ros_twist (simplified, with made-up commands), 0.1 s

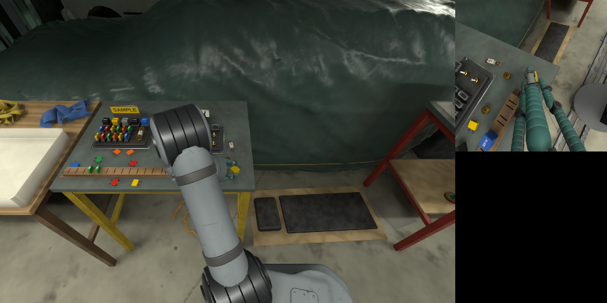R 522 147 75, 52 -48 -70, -42 -86 28, 33. Base. Head 0 49. Camera 18 169 756, 66 0 -75, 0 -100 0

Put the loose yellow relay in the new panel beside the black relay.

twist: {linear: {x: 0.048, y: 0.067, z: 0.007}, angular: {x: 1.10, y: -0.28, z: -1.13}}
gripper: {position: 0.031}
cmd_vel: {linear: {x: 0.000, y: 0.000}, angular: {z: 0.00}}
head: {pan: 0.00, tilt: 0.00}
